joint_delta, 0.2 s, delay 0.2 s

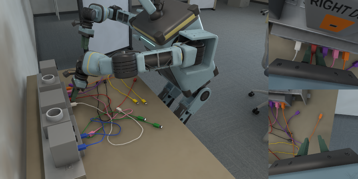R joints 131 81 -88 124 92 -84 25, 450 -364 189, 28 10 -95, 33 -95 -1, 32. L joints 122 6 -108 82 66 -68 85, 606 -19 45, 46 0 -89, 0 -100 1, 16. Torso joints 363. Base. Camera 676 969 680, -34 -78 -53, -92 40 0

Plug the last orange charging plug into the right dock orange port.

R437446465446372572665500 L534522499569515482532516 B500500500
